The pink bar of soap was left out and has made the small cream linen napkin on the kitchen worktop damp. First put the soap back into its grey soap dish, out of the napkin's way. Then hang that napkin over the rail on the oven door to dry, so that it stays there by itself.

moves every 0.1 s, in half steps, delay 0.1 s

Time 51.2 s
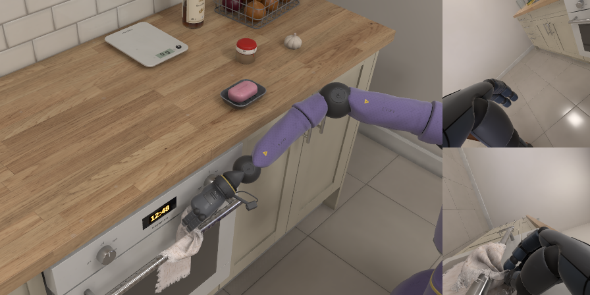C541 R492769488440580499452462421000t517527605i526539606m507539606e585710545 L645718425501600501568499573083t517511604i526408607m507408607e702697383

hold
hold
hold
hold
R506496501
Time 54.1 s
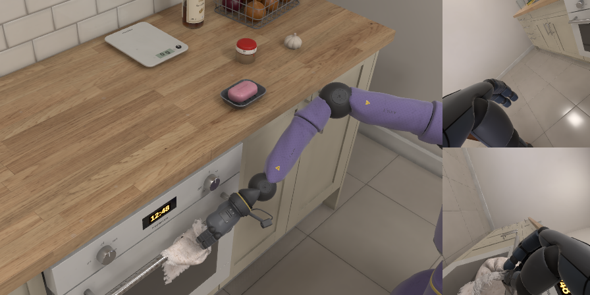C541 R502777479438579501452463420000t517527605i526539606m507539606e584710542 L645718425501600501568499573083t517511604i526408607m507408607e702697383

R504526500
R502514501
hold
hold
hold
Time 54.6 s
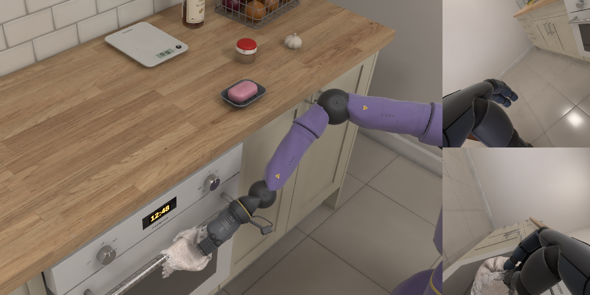C541 R502781479438579501452463420000t517527605i526539606m507539606e584713542 L645718425501600501568499573083t517511604i526408607m507408607e702697383

hold
hold
hold
hold
hold
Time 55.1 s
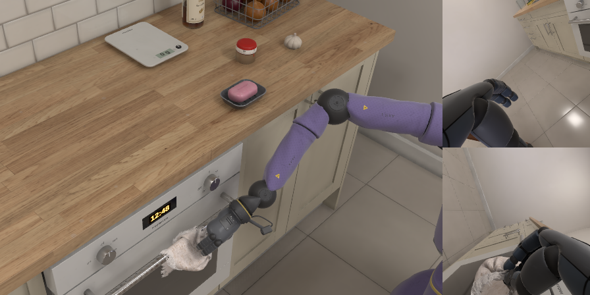C541 R502781479438579501452463420000t517527605i526539606m507539606e584713542 L645718425501600501568499573083t517511604i526408607m507408607e702697383

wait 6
Rt503527489i500486490m500495496
Rt501505499i500510500m500515502
Rt500482501i500531501m500534501
Rt499473501i500534501
Rt499472501i500527500m500524500
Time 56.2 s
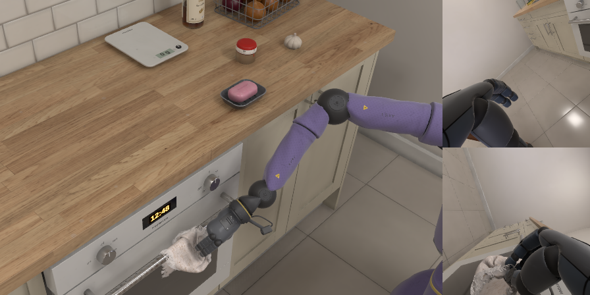C541 R502781479438579501452463420020t518523605i526558608m507558608e584713542 L645718425501600501568499573083t517511604i526408607m507408607e702697383

Rt500485500i500514499m500514499
hold
Rt500499500
hold
hold
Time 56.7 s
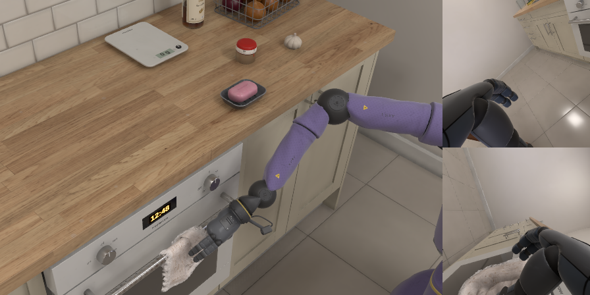C541 R502781479438579501452463420060t517502606i526578607m507578607e584713542 L645718425501600501568499573083t517511604i526408607m507408607e702697383

R517490486
R539480466e498472478
R562466454e502454480
R578454453e505446487
R584444466
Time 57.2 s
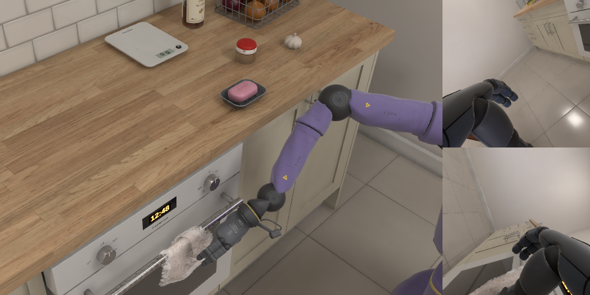C541 R509778473438579500453463420060t517502606i526578607m507578607e584707540 L645718425501600501568499573083t517511604i526408607m507408607e702697383

R582438479
R567444491
R549456494
R529474497
R513488498
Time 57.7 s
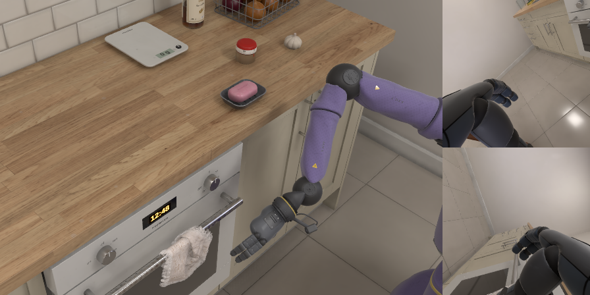C541 R527764468438579501452463420060t517502606i526578607m507578607e587694544 L645718425501600501568499573083t517511604i526408607m507408607e702697383

hold
hold
hold
hold
hold
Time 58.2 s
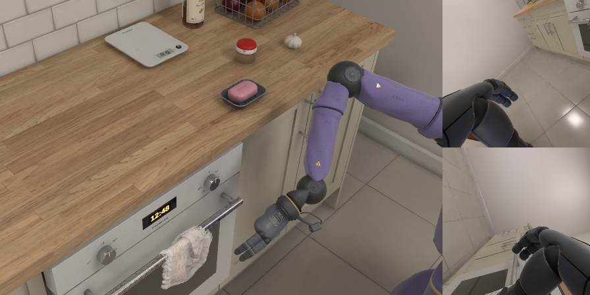C541 R528763467438579501452463420060t517502606i526578607m507578607e588694544 L645718425501600501568499573083t517511604i526408607m507408607e702697383

hold
R504496502
hold
hold
hold
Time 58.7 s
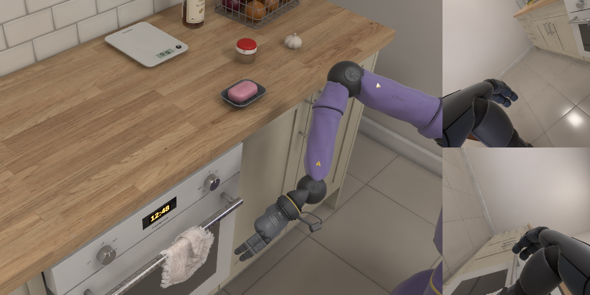C541 R529764467438579501452463420060t517502606i526578607m507578607e588694544 L645718425501600501568499573083t517511604i526408607m507408607e702697383

hold
hold
hold
hold
hold
